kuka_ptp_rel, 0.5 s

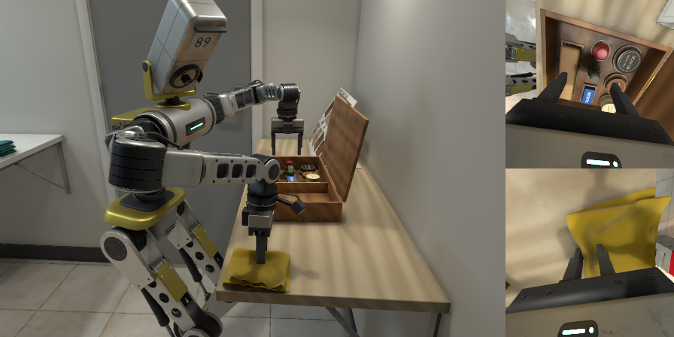R joints 106 52 -115 119 -91 78 55, 381 -220 834, 1 -8 -100, 18 -98 8, 26. L joints 107 78 -94 131 101 -97 -18, 311 292 928, 0 0 -100, 95 31 0, 80. Torso joints 320. Base. Camera 599 -903 1311, -31 89 -34, 95 33 -1

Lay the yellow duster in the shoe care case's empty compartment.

R: PTP_REL {A1 0.47, A2 0.46, A3 -1.02, A4 0.04, A5 -2.10, A6 1.84, A7 -0.45}
R: GRIP(8.3)
